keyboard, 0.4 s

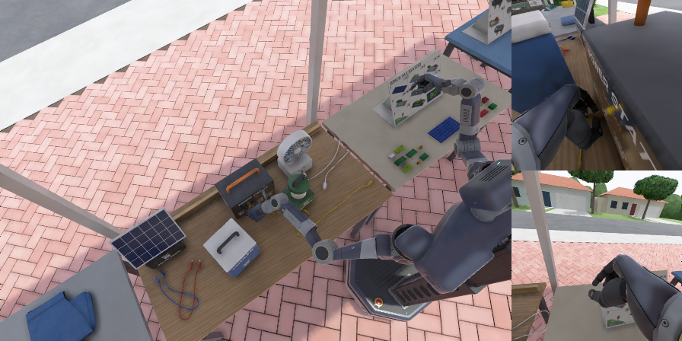R 619 1057 975, -57 81 15, -10 -25 96, 0, tips 15 35 125, 16 58 125, 6 43 74, -10 40 66, -22 39 60. L -192 1391 541, -22 88 41, 83 -5 55, 0, tips 15 -36 105, 19 -57 109, 6 -45 63, -10 -43 55, -22 -42 51. Base. Camera 1426, -11 87 49, 99 13 0

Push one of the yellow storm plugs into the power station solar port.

L> d3 r3 w4 k2 j2
